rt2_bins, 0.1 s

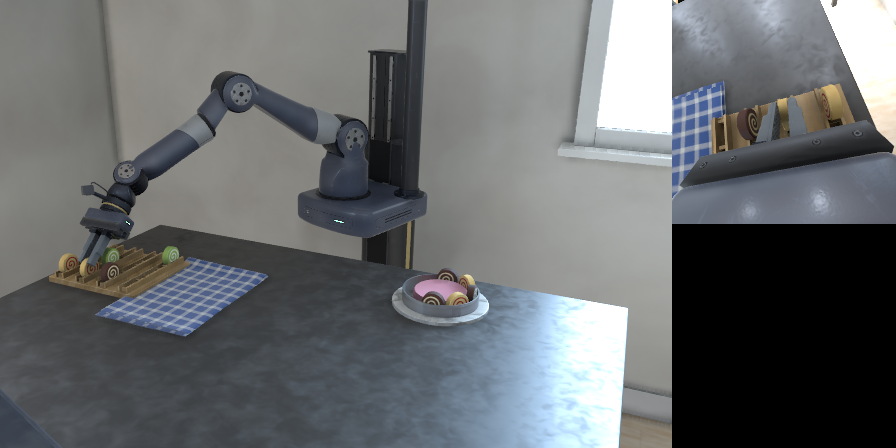R 803 -127 805, 70 21 -69, 30 -95 1, 14. Base. Camera 1459 1218 1376, -71 -63 -33, -67 74 1

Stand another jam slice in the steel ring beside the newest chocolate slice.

0 128 128 128 128 128 128 223 128 128 128
